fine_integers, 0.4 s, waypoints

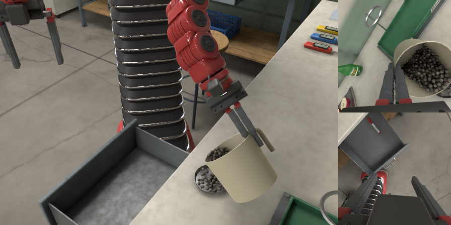R 645 -321 499, 0 0 -100, 0 -100 0, 80. L 845 122 360, 60 44 -66, 5 -85 -52, 3. Camera 1273 -143 840, -75 13 -64, 18 98 0
64524,-32132,49851,-31396,7,11,8000,84462,12184,36032,-24574,1681,-8456,268

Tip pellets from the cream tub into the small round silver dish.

64508,-32148,49847,-31399,32,-1,8000,82648,10650,34913,-26223,1725,-7120,0
